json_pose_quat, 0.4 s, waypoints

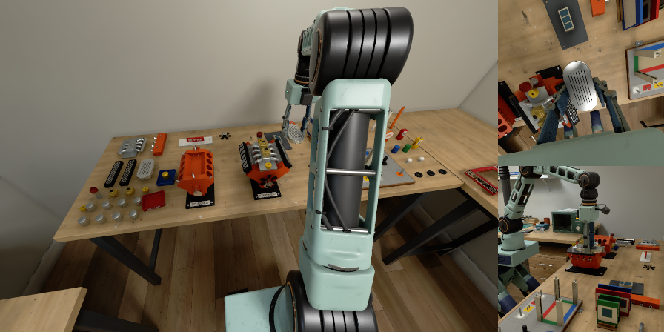R 564 -136 977, -2 1 -100, 0 -100 -1, 55. Base. Camera 0 123 1391, 70 -11 -71, -15 -99 0
{"arm": {"position": [0.564, -0.136, 0.977], "rotation": [0.004, -1.000, 0.000, 0.008], "gripper": 0.055}, "base": [0.000, 0.000, 0.000]}

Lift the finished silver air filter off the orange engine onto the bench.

{"arm": {"position": [0.605, -0.218, 0.896], "rotation": [0.000, -1.000, 0.000, 0.003], "gripper": 0.052}}
